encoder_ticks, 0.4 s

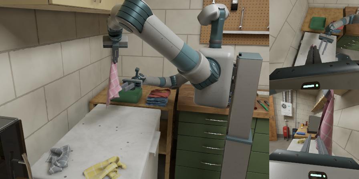R joints 47 32 -57 107 -58 33 -61, 554 86 255, 1 100 0, 100 -1 0, 27. L joints 143 44 -126 114 -51 43 -8, 582 118 438, 30 -54 -79, -87 -49 0, 2. Torso joints 764. Base. Camera -35 1243 665, 38 -87 -30, -91 -40 1
2585,2412,1401,3266,1391,2425,1353,27,3671,2543,610,3340,1471,2540,1959,2,764,0,0,2048

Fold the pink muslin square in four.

2587,2410,1398,3266,1388,2421,1356,27,3671,2543,610,3340,1471,2540,1959,5,764,0,0,2048
